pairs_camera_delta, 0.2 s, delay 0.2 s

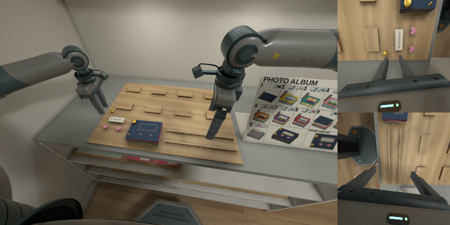R 159 31 465, 0 68 74, 28 -71 65, 128. L -336 -21 640, 1 68 73, -1 73 -68, 39. Base. Head 9 47. Camera 529, 0 -68 -73

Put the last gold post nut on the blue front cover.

R: position x=+0 y=+0 z=+0 rotation rx=+0.0 ry=-0.1 rz=+0.1 | L: position x=+14 y=-27 z=+23 rotation rx=+0.1 ry=-28.5 rz=-30.3 | base forward=+0 left=+0 turn_left=+0.0
